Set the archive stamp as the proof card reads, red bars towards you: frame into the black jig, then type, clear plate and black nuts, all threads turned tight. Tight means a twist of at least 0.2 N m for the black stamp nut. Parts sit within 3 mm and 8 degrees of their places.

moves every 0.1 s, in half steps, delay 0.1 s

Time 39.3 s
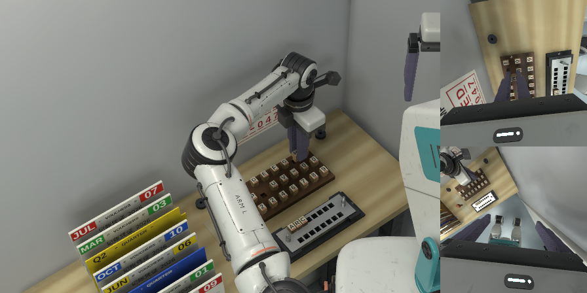C549 R577739476500600500599500490128e620698420 L514823515500600501555501416016e469743456

L513500397e453482468
L511500400e460482469
L510504404e466490474
L509508414e473494479
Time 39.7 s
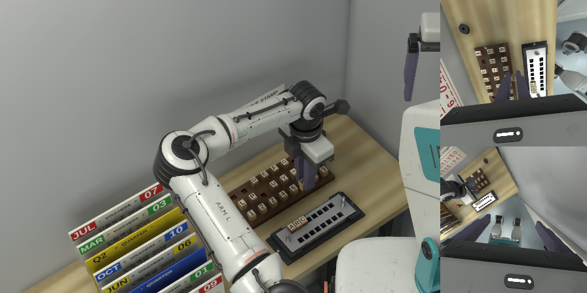C549 R577739476500600500599500490128e620698420 L517823493500600501555501416016e458739448

L506516441498498500500
L506522467
L502516486
hold
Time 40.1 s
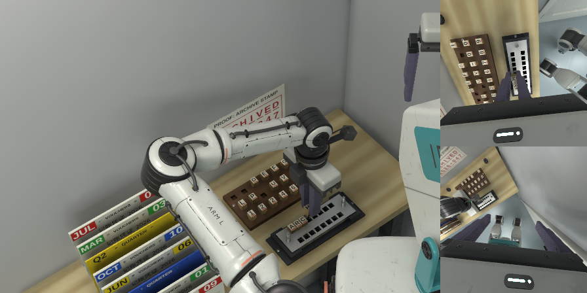C549 R577739476500600500599500490128e620698420 L518826479500600500556500417016e454739445

hold
hold
L500512502
L500522500
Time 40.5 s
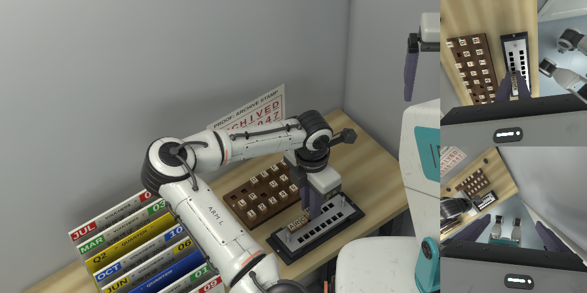C549 R577739476500600500599500490128e620697420 L518827479500600500556500417016e454740445

L500524500
L500518500500500500510
L500510500500500500507
hold
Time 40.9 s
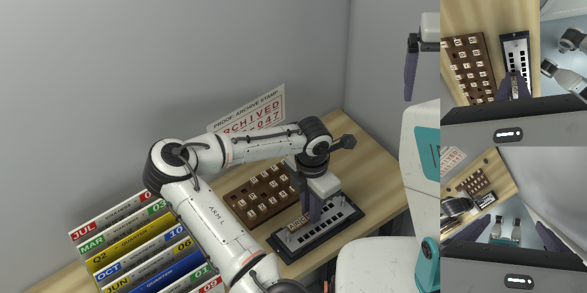C549 R577739476500600500599500490128e620697420 L518831479500600500556500417016e454742446

hold
hold
hold
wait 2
L500474502
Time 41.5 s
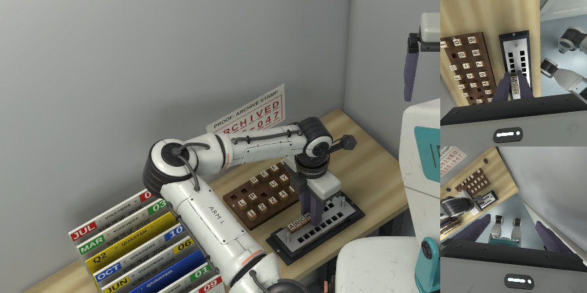C549 R577739476500600500599500490128e620697420 L518831479500600500556500417023e454742446

L501452508500500500503
L501460538500502500500
L501484572e527498519
L502498596e544502531
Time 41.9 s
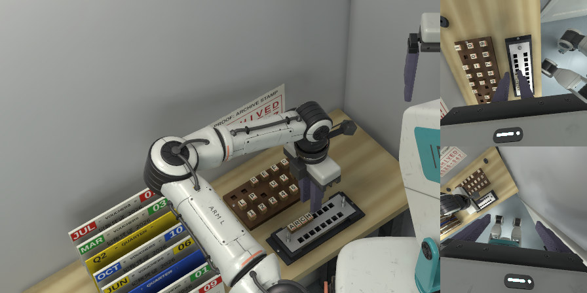C549 R577739476500600500599500490128e620697420 L518824485500600500555500416023e455740446

L502500607e553508535
L502500611e559514537
L502504611
L503512604
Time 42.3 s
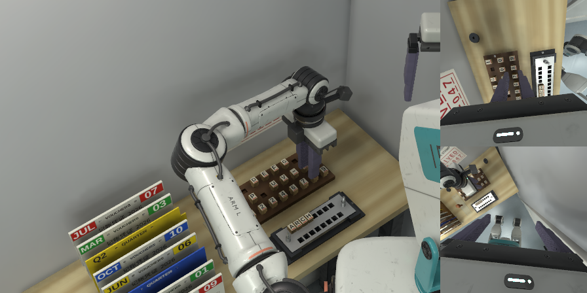C549 R577739476500600500599500490128e620698420 L519824508500600499555499416026e466742454

L502520593
L500520564
L501518536
L500524516
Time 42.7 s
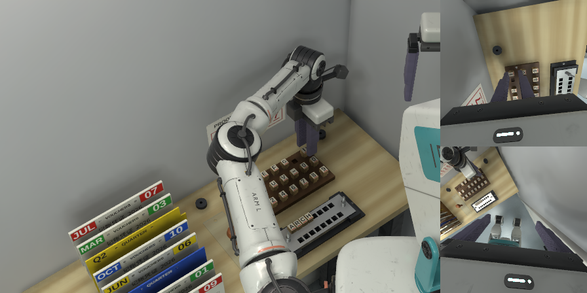C549 R577739476500600500599500490128e620698420 L520828525500600499555499416026e481749461

L501534506502500500474
L500524502
hold
hold
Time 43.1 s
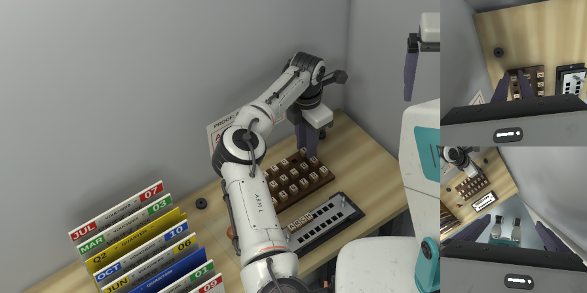C549 R577739476500600500599500490128e620698420 L520833526500600499555499416026e483753462

hold
hold
hold
hold
L500470500e499478496
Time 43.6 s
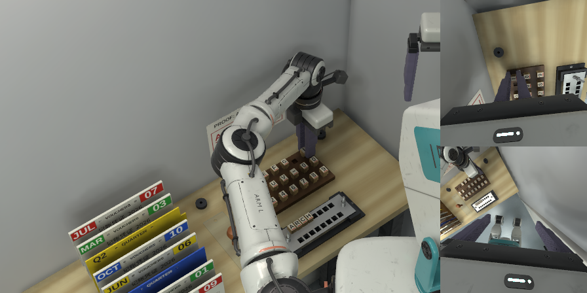C549 R577739476500600500599500490128e620698420 L520833526500600500555499416016e483753462

L499444494
L501450464
L503476429
L504490409500498500500e431464469
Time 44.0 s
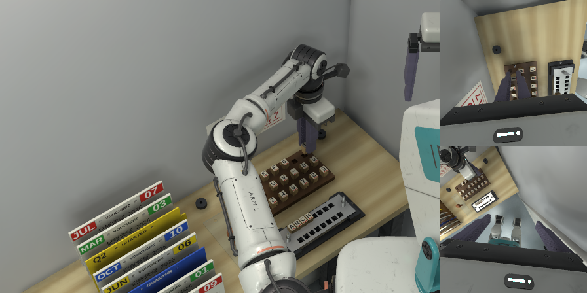C549 R577739476500600500599500490128e620698420 L520824523500600500555500416016e479747460

L505496397
L504500393
L504502395
L505504400e460488473
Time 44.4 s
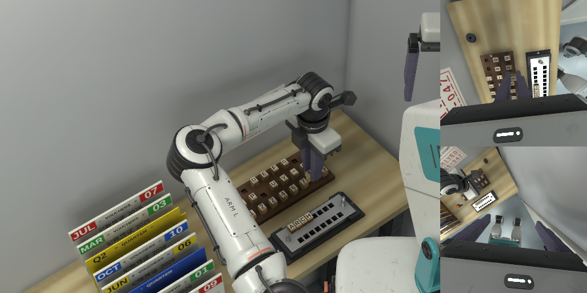C549 R577739476500600500599500490128e620698420 L521823498500600501556501417016e464741453

L505508411e471488478
L502516437
L502522466
L502516486
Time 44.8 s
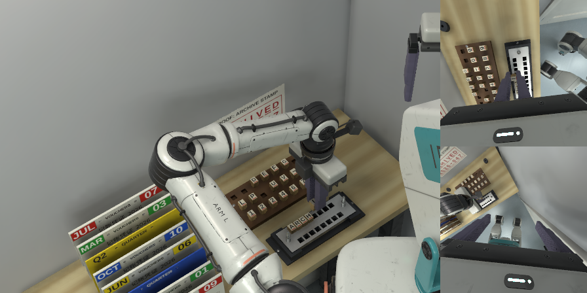C549 R577739476500600500599500490128e620698420 L521825482500600501556501417016e457739448

L499506496
hold
hold
L500512500
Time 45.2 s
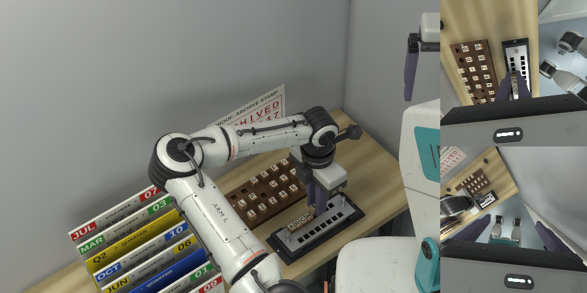C549 R577739476500600500599500490128e620698420 L521827481500600500556500417016e457739448

L502522500
L500524500
L500518500500500500510
L500510500500500500507
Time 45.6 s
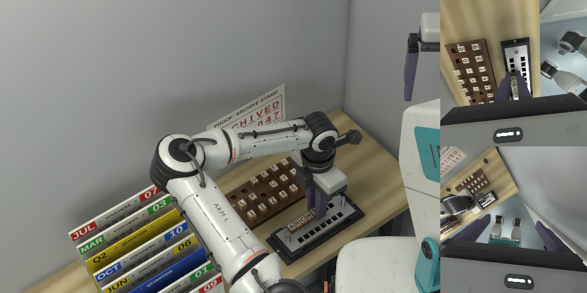C549 R577739476500600500599500490128e620698420 L521830481500600500556500417016e457741448

hold
hold
hold
hold
